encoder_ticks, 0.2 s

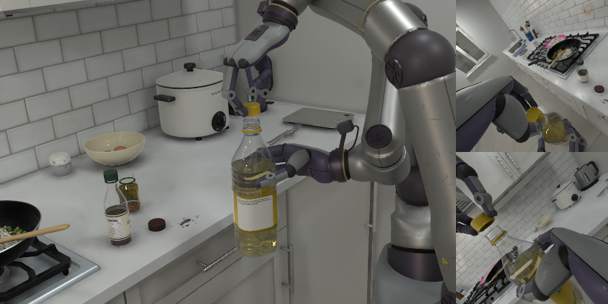R joints -68 25 128 86 -83 35, 382 3 1103, 89 40 -21, 41 -91 0, 70, tips 17 7 137, 26 93 138, 6 94 138, -16 94 134. L joints -63 29 69 -47 107 95, 385 1 1240, 0 0 -100, -74 -67 0, 27, tips 16 -28 136, 24 -72 138, 6 -72 138, -11 -27 71. Camera 286 935 1505, 14 -92 -35, -99 -13 -7
1278,2327,3503,3027,1104,2451,70,17,7,137,26,93,138,6,94,138,-16,94,134,1333,2373,2832,1517,3266,3134,27,16,-28,136,24,-72,138,6,-72,138,-11,-27,71

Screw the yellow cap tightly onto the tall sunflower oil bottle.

1277,2325,3502,3028,1104,2448,55,22,43,131,24,74,136,5,82,136,-16,89,134,1333,2362,2860,1521,3254,3147,13,20,-61,124,22,-52,131,5,-57,131,-11,-27,71
